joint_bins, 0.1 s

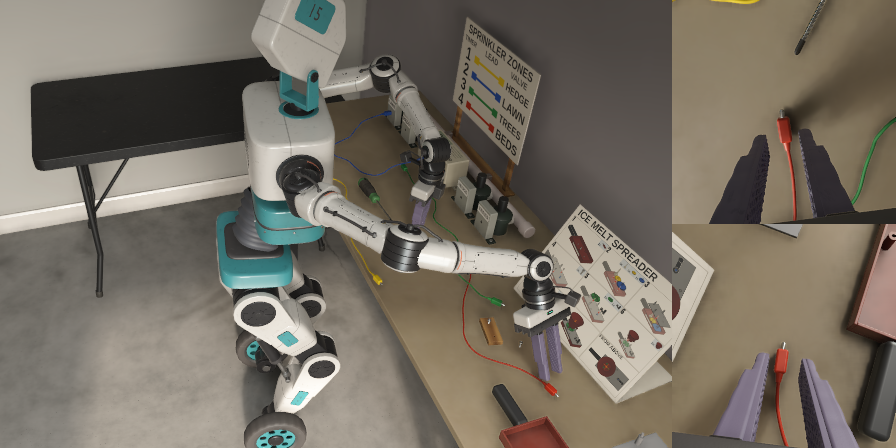R joints 105 60 -123 63 -102 67 -105, 557 -631 879, 18 -43 -89, -92 -39 0, 30. L joints 105 -6 -110 79 -67 76 38, 405 -78 875, -6 5 -100, 65 76 0, 30. Torso joints 315. Base. Camera -144 -1479 2070, 17 76 -63, 98 -18 4

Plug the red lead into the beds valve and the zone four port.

128 127 128 127 128 128 128 59 128 127 128 127 128 128 128 59 128 128 128 128
